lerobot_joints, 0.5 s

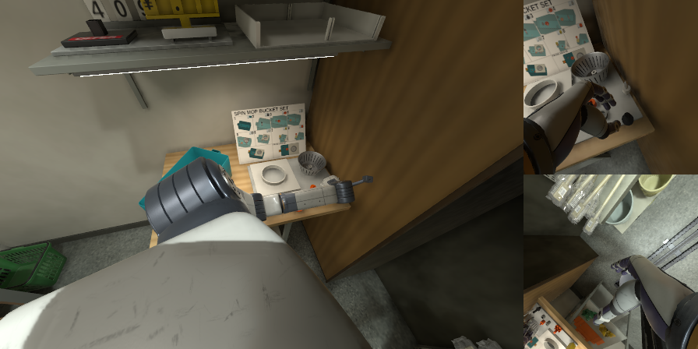R joints -33 22 41 132 -113 92 -89, 304 -328 214, 33 86 -40, 19 -47 -86, 96, tips 15 -12 123, 21 106 124, 4 106 125, -13 107 122, -28 104 102. L joints 18 21 -22 86 -14 -78 104, 610 322 92, 39 -11 -91, -26 -97 0, 29, tips 15 -25 124, 23 -69 125, 6 -69 125, -10 -40 66, -21 -39 59. Torso joints 865. Base. Head 62 49. Camera 87 69 754, 31 58 -76, 88 -47 0
{"right_j1.pos": -33.2, "right_j2.pos": 21.7, "right_j3.pos": 40.5, "right_j4.pos": 131.7, "right_j5.pos": -112.6, "right_j6.pos": 92.0, "right_j7.pos": -89.1, "right_grip.pos": 100, "right_thumb_x.pos": 15.0, "right_thumb_y.pos": -11.9, "right_thumb_z.pos": 123.1, "right_index_x.pos": 21.1, "right_index_y.pos": 105.6, "right_index_z.pos": 124.2, "right_middle_x.pos": 4.0, "right_middle_y.pos": 106.2, "right_middle_z.pos": 125.3, "right_ring_x.pos": -12.5, "right_ring_y.pos": 106.7, "right_ring_z.pos": 121.6, "right_little_x.pos": -28.1, "right_little_y.pos": 104.4, "right_little_z.pos": 102.2, "left_j1.pos": 18.2, "left_j2.pos": 21.1, "left_j3.pos": -21.7, "left_j4.pos": 86.4, "left_j5.pos": -13.7, "left_j6.pos": -78.2, "left_j7.pos": 104.1, "left_grip.pos": 30, "left_thumb_x.pos": 14.6, "left_thumb_y.pos": -24.6, "left_thumb_z.pos": 124.2, "left_index_x.pos": 23.3, "left_index_y.pos": -69.0, "left_index_z.pos": 124.9, "left_middle_x.pos": 6.0, "left_middle_y.pos": -68.6, "left_middle_z.pos": 125.0, "left_ring_x.pos": -9.7, "left_ring_y.pos": -40.3, "left_ring_z.pos": 66.3, "left_little_x.pos": -21.3, "left_little_y.pos": -38.8, "left_little_z.pos": 59.5, "t1.pos": 865.3, "forward.pos": 0.0, "left.pos": 0.0, "turn_left.pos": 0.0, "pan.pos": 62.0, "tilt.pos": 49.1}

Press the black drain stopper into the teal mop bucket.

{"right_j1.pos": -33.3, "right_j2.pos": 21.7, "right_j3.pos": 40.6, "right_j4.pos": 131.9, "right_j5.pos": -112.5, "right_j6.pos": 92.0, "right_j7.pos": -89.1, "right_grip.pos": 100, "right_thumb_x.pos": 14.9, "right_thumb_y.pos": -11.9, "right_thumb_z.pos": 123.1, "right_index_x.pos": 21.1, "right_index_y.pos": 105.6, "right_index_z.pos": 124.3, "right_middle_x.pos": 3.9, "right_middle_y.pos": 106.2, "right_middle_z.pos": 125.3, "right_ring_x.pos": -12.6, "right_ring_y.pos": 106.7, "right_ring_z.pos": 121.6, "right_little_x.pos": -28.1, "right_little_y.pos": 104.3, "right_little_z.pos": 102.2, "left_j1.pos": 22.2, "left_j2.pos": 17.3, "left_j3.pos": -23.1, "left_j4.pos": 74.7, "left_j5.pos": -16.5, "left_j6.pos": -72.1, "left_j7.pos": 106.8, "left_grip.pos": 31, "left_thumb_x.pos": 14.7, "left_thumb_y.pos": -24.4, "left_thumb_z.pos": 124.2, "left_index_x.pos": 23.3, "left_index_y.pos": -69.1, "left_index_z.pos": 125.0, "left_middle_x.pos": 6.8, "left_middle_y.pos": -68.8, "left_middle_z.pos": 125.4, "left_ring_x.pos": -9.7, "left_ring_y.pos": -40.3, "left_ring_z.pos": 66.4, "left_little_x.pos": -21.2, "left_little_y.pos": -38.8, "left_little_z.pos": 59.5, "t1.pos": 865.3, "forward.pos": 0.0, "left.pos": 0.0, "turn_left.pos": 0.0, "pan.pos": 61.9, "tilt.pos": 49.1}
